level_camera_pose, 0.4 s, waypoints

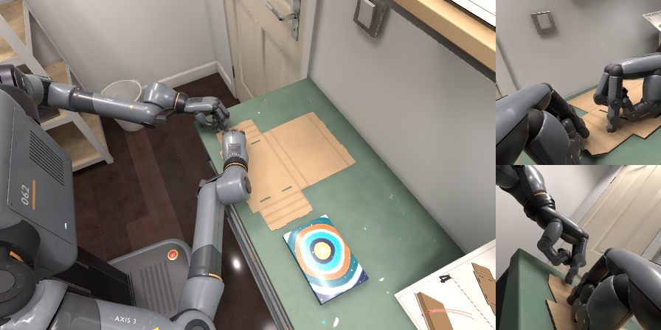R -95 744 564, -2 77 64, -1 -64 77, 0, tips 24 44 81, 24 47 124, 6 44 75, -13 40 67. L -123 734 617, 53 80 -28, -85 50 -17, 0, tips 23 -44 81, 24 -52 125, 6 -44 75, -13 -40 67. Base. Camera 756, -5 84 54, 100 6 0
R476686391498577564499436577000t500500500i500500500m500500500r500500500 L469684404553580472415550483000t500500500i500500500m500500500r500500500 B500500500

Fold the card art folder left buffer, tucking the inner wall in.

R476690392499578562499438578000t500501500i500499499 L469686407554579469416550481000i500502499r500500501
